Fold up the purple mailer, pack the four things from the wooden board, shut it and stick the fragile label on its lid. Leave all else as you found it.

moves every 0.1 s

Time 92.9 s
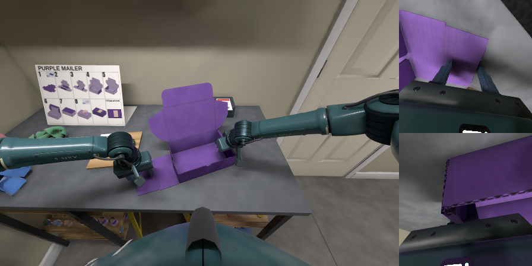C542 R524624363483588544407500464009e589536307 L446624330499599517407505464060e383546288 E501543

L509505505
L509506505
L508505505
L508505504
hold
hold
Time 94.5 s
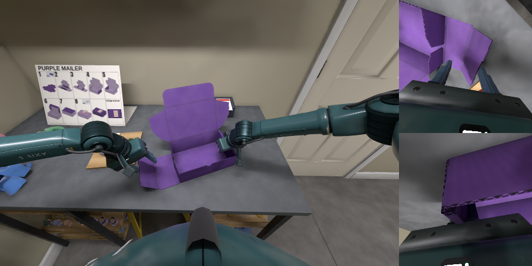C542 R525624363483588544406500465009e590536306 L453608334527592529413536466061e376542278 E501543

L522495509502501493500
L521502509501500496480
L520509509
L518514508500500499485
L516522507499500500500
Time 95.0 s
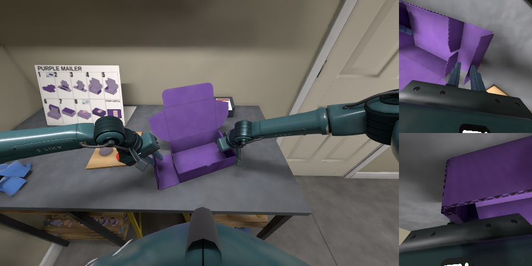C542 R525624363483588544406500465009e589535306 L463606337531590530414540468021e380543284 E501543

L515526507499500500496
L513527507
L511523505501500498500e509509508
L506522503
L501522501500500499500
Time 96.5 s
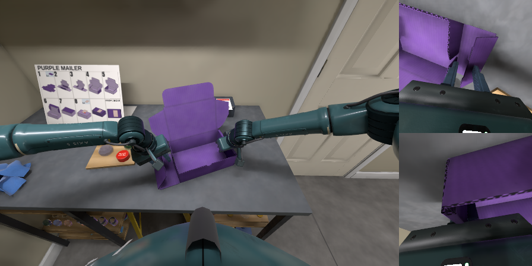C543 R525624363483588544406500465009e590535306 L465611338516596524409524465038e389544294 E501543

L477496493494500515500
L478507493494500514500
L484518495495500512500
L492525498496500508490
L497527500498500505500
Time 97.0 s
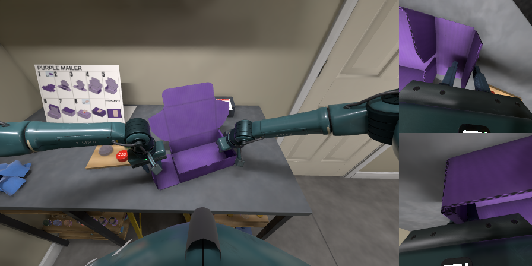C543 R525624363483588544406500465009e589535306 L457616335497599516407503464037e392543297 E501543

L499524501499500503479
L500515501
L501506501
L500502501
hold
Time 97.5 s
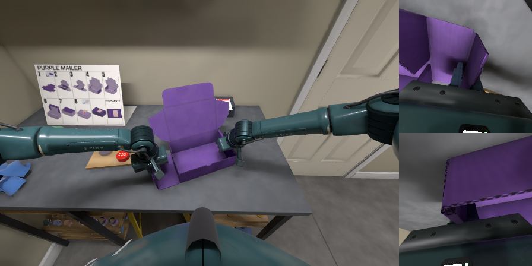C543 R525624363483588544407500464009e590535306 L457623335494599516407500464016e394546298 E501543

L500501501500500500484
hold
hold
L502501502
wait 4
L504496503499501499500
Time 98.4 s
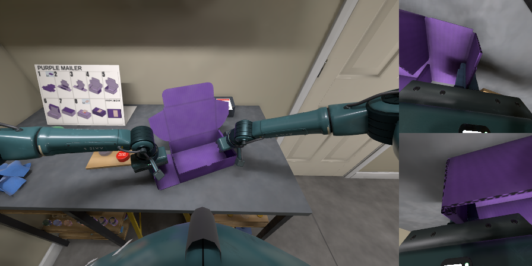C543 R525624363483588544407500464009e590535306 L457623334494599516407500464002e394546298 E501543

L505492504498501499500e503491504
L507488505497500500500e506492506
L508486505495500501500e508494507
L510485505494500501500e511493509
L512485505493500502500
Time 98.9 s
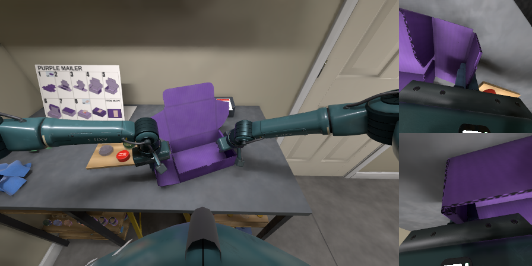C543 R525624363483588544406500465009e590535306 L458617336488599512406493465002e397542301 E501543

R500516500503499501500 L514486506492499502500
L515487507492499502500
L516489507492499502500
L517491508492499502500
L518494509492499501500
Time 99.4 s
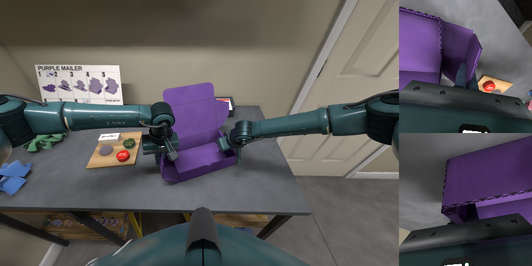C542 R525624363484588544406500465009e589535306 L464609337478597502408480466003e408539308 E501543

L518496509493498500500
L517499510494498499500
L515502509495498498514
L511507508498499493507
L507510505501499489500
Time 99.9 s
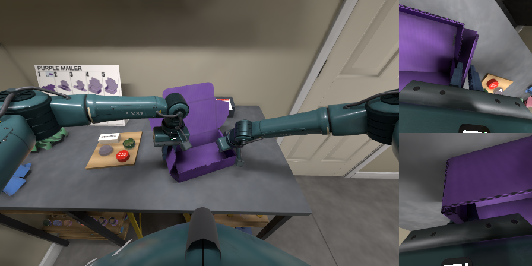C543 R525624363484588544406500465009e589535306 L471606340477597496409477466012e416538311 E501543

L504511503503499488500
L502512501504500488500
L501514501504500488500
L501511501503500489500
L501510501502500493500
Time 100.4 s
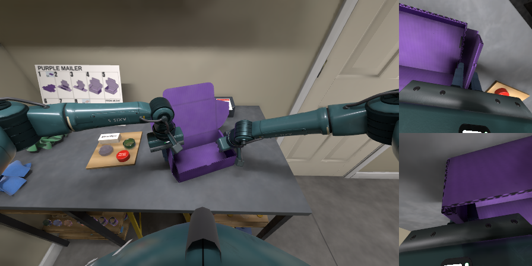C542 R525624363484588544406500465009e589535306 L471609341498600503406499465011e406542307 E501543

hold
hold
L503507502501500497507
L505505502502500493521
L507503503505499490500
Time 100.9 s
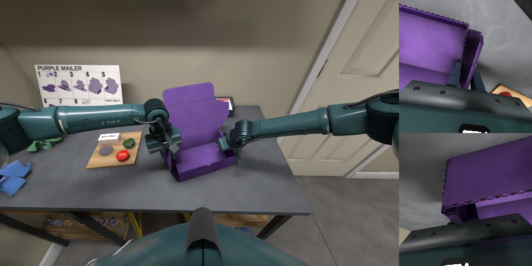C543 R525624363484588544406500465009e589535306 L472610341506600505406507465026e403543305 E501543

L509502504507499488521
L511500504508500488500
L511499505509499489520
R501516500 L511497506510498489500
L511495507511498489521
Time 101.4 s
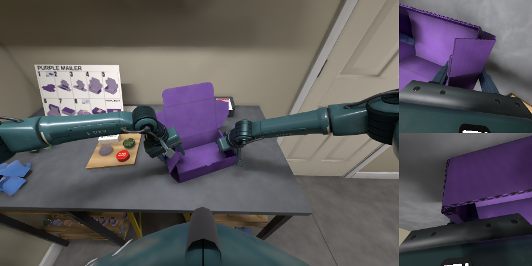C543 R525624363483588544406500465009e590535306 L477609342527594520411532467063e395546299 E501543

L511494507511497489500
L510493507510497489519
L509492507510496488500
L507491506511496487510
L504491504512496486500
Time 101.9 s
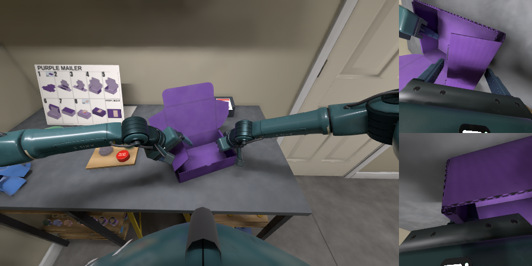C543 R525624363483588544406500465009e590535306 L482604345544580541423557470097e389550293 E501543

L501493503511496486500
L500496502506498491500
hold
L502501502500500499500
hold
hold
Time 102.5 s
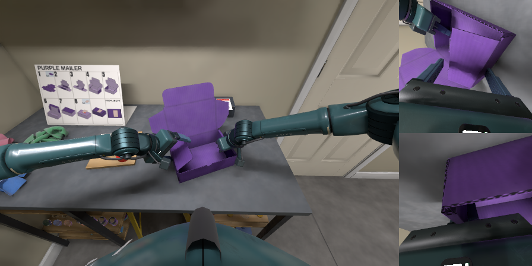C543 R525624363483588544406500465009e590535306 L482601345552569550432569474097e385553288 E501543

L499502502503497499488
L497504502506495499477
L497505503506495502500
L499507503503496507490
L500511504499496512490
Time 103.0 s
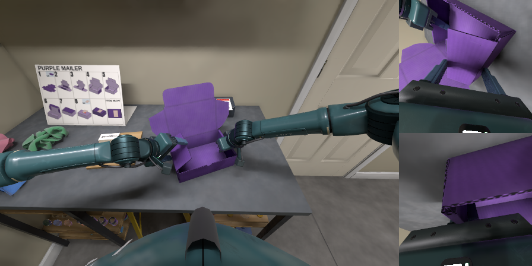C542 R525624363483588544406500465009e590535306 L480602345545568558431568475080e385556287 E501543

L501513504498497515490
L501514505498497516490e521498522
L502514506498497516490
L501515507498498515490
L500516507498498514490
